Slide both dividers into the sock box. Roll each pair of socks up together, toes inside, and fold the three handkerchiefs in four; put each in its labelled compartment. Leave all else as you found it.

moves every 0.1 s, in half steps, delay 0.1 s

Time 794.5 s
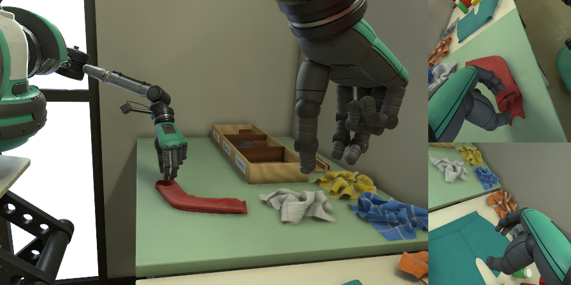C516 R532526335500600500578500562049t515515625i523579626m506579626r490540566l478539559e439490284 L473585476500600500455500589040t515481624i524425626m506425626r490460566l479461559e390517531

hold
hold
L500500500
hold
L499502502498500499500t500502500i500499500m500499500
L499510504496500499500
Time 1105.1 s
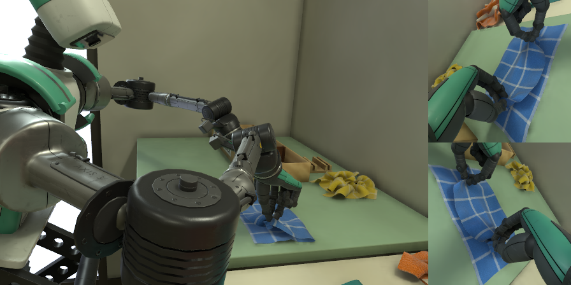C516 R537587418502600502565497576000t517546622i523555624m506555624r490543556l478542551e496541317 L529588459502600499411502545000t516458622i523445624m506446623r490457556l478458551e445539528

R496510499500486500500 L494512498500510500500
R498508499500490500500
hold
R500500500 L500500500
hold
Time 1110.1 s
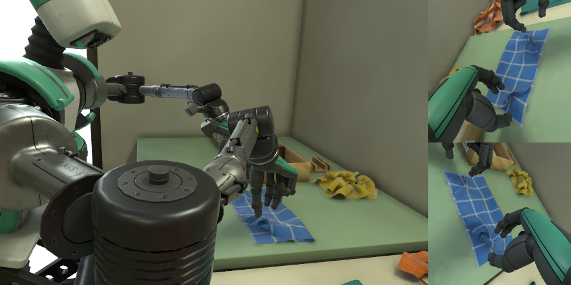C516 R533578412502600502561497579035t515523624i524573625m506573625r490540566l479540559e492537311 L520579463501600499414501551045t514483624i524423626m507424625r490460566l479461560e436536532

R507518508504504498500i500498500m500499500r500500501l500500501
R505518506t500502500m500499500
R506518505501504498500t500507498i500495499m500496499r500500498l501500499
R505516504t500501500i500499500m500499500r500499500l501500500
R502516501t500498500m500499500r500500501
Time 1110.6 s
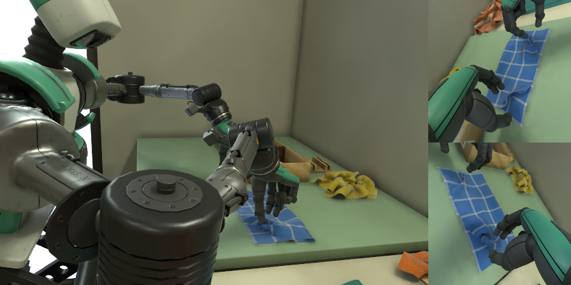C516 R535583414503600504563495577026t515528624i524568625m506569625r490540566l479539559e492540312 L520579463501600499414501551045t514483624i524423626m507424625r490460566l479461560e436536532

R500516500r500500501l500500501
R498516499
R500516500
R500516500
R499516502
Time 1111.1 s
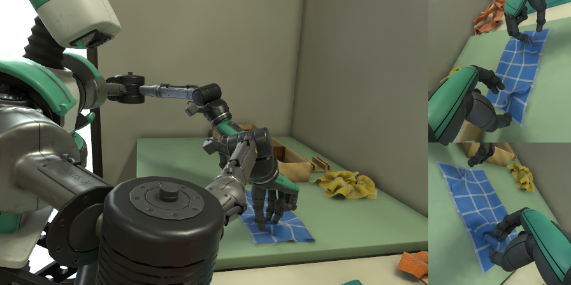C516 R535587414504600504564495577027t515526624i524568625m506568625r490540566l479539560e492542312 L520579463501600499414501551045t514483624i524423626m507424625r490460566l479461560e436536532

R497514500
R500508500
R501502498
hold
hold
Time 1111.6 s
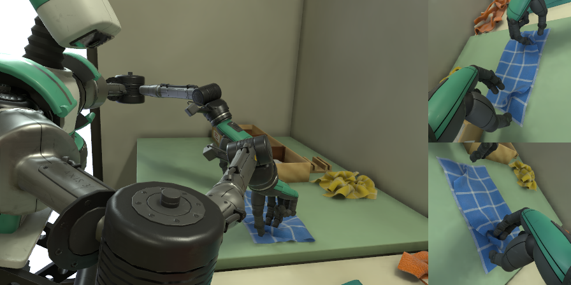C516 R535590414504600504564495577027t515526624i524568625m506568625r490540566l479539560e492543312 L520579463501600499414501551045t514483624i524423626m507424625r490460566l479461560e436536532

R499500502t500501500i500499500
R500500503t500506499i500497499m500498499r500500498l500500498
R502500504t500500501i500499500m500499500r500501500l500500499
R503498502t500503500i500498500m500499500r500500499
R503498502t500499501i500500501m500500501r500500501l500500501
R503498502t500504500i500496500m500496500
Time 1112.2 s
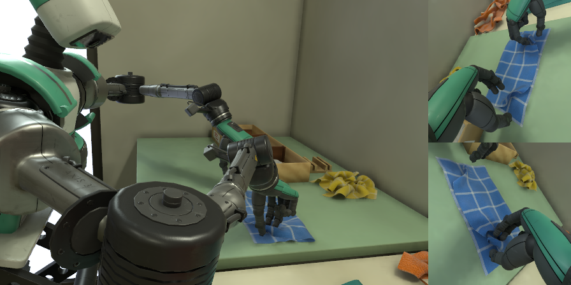C516 R535590414504600504564495577024t515528624i524566625m506567625r490540565l478539559e492543313 L520579463501600499414501551045t514483624i524423626m507424625r490460566l479461560e436536532

R502500504t500504500i500495500m500496500
R502500504t500505500i500494500m500495500
R502500504m500496500
Ri500499500m500499500
Rt500506498i500497499m500498499r500500499l501500499
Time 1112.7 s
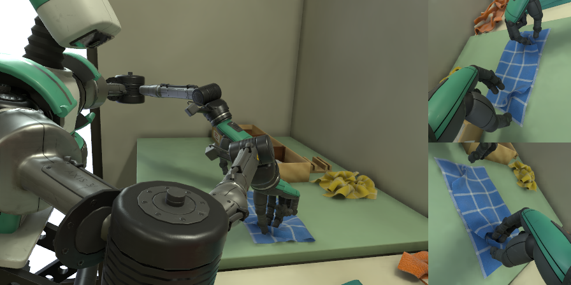C516 R536590415504600504564495577012t515533624i524560626m506562625r490540566l478539560e493543314 L520579463501600499414501551045t514483624i524423626m507424625r490460566l479461560e436536532

R500498500t501511497i499494498m500496498r500500497l501500497
Rm500495498
Rr500500497l501500497
R502500501t500504499r500500497l501501497
Ri500497499m500498500
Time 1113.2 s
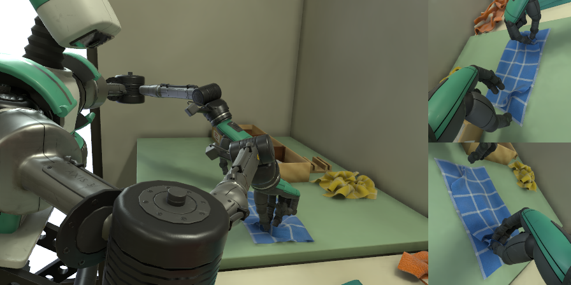C516 R536590415504600504564495577000t516542622i523555624m506557623r490540563l479539556e493543314 L520579463501600499414501551045t514483624i524423626m507424625r490460566l479461560e436536532

Rt500504498r500500497l500500498
Rt500505498m500498500l500500498
R500498503r500501497l500500498
Rl500501498
R500498500r500501498
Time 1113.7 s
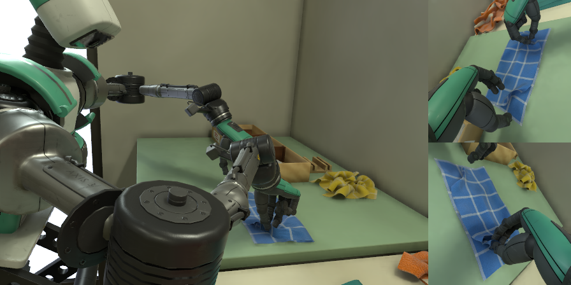C516 R537590416504600504564495577000t515543622i523555624m506556624r490540559l479540553e493543314 L520579463501600499414501551045t514483624i524423626m507424625r490460566l479461560e436536532

Rr500501498l500501499
Rl500501499
R500500500r499501499
Rr499502499
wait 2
R500492500491500508500
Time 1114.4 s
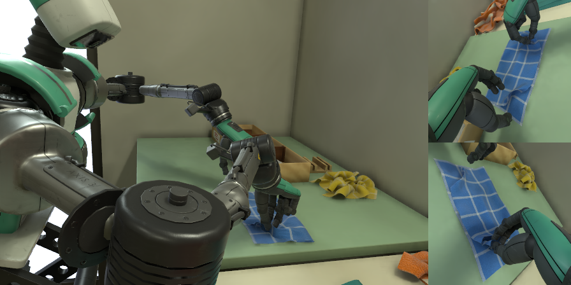C516 R537590416504600504564495577000t515543622i523555624m506556624r490543556l478542551e493543314 L520579463501600499414501551045t514483624i524423626m507424625r490460566l479461560e436536532

R500484503483500517500
R501478506477500521500
R501480506476500519500e530474544
R502480504476500519500i499496499e528474546
R503482502476500519500e527476547
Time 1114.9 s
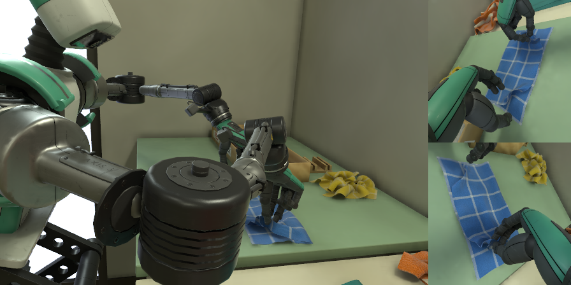C516 R536587416490599488563515576000t515543622i523555624m506556624r490543556l478542551e498540321 L520580463501600499414501551045t514483624i524423626m507424625r490460566l479461560e436536532

R502484501477500518500
R500488503477500518500m500498499
R500490503476500519500
R502490501476500519500
R502490501476500519500
